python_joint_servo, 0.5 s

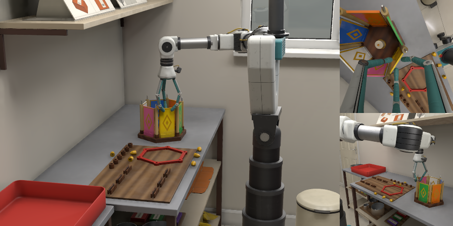R joints 69 71 -70 91 -97 89 76, 506 -410 158, 1 1 -100, -55 84 0, 31, tips 0 -20 200, 19 11 200, -20 11 200. Torso joints 361. Base. Camera -195 1854 793, 28 -92 -27, -96 -29 -1
arm.servo_j([1.212, 1.235, -1.215, 1.594, -1.700, 1.550, 1.331])
arm.gripper.move(0.031)
arm.move_thumb(0.000, -0.020, 0.200)
arm.move_index(0.019, 0.011, 0.200)
arm.move_middle(-0.020, 0.011, 0.200)
torso.move(0.361)
base.move(0.000, 0.000, 0.000)

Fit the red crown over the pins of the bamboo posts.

arm.servo_j([1.225, 1.217, -1.194, 1.846, -1.694, 1.616, 1.588])
arm.gripper.move(0.095)
arm.move_thumb(0.000, -0.054, 0.200)
arm.move_index(0.050, 0.029, 0.200)
arm.move_middle(-0.050, 0.029, 0.200)
